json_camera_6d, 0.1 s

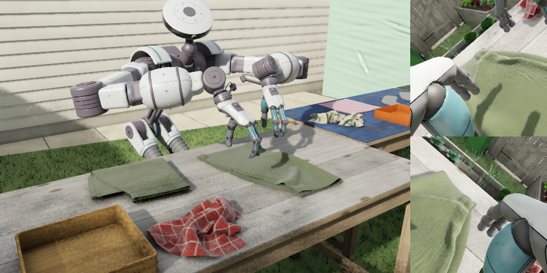R 130 36 1284, 1 94 34, 69 24 -68, 100, tips 21 -3 153, 30 118 155, 6 118 154. L 266 -35 1471, 1 94 34, -31 -32 90, 100, tips 22 2 153, 30 -118 155, 6 -118 155. Base. Camera 1383, -2 -94 -33
{"right": {"position": [0.130, 0.036, 1.284], "rotation": [0.722, -0.245, 0.647, 0.692, 0.238, -0.682], "gripper": 0.100, "thumb": [0.021, -0.003, 0.153], "index": [0.030, 0.118, 0.155], "middle": [0.006, 0.118, 0.154]}, "left": {"position": [0.266, -0.035, 1.471], "rotation": [-0.951, 0.116, -0.287, -0.309, -0.316, 0.897], "gripper": 0.100, "thumb": [0.022, 0.002, 0.153], "index": [0.030, -0.118, 0.155], "middle": [0.006, -0.118, 0.155]}, "base": [0.000, 0.000, 0.000]}

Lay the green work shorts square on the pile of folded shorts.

{"right": {"position": [0.109, 0.025, 1.316], "rotation": [0.724, -0.244, 0.646, 0.690, 0.238, -0.684], "gripper": 0.100, "thumb": [0.021, -0.002, 0.153], "index": [0.030, 0.118, 0.155], "middle": [0.006, 0.118, 0.154]}, "left": {"position": [0.292, -0.032, 1.458], "rotation": [-0.944, 0.124, -0.305, -0.329, -0.309, 0.893], "gripper": 0.100, "thumb": [0.022, 0.002, 0.153], "index": [0.030, -0.118, 0.155], "middle": [0.006, -0.118, 0.155]}, "base": [0.000, 0.000, 0.000]}
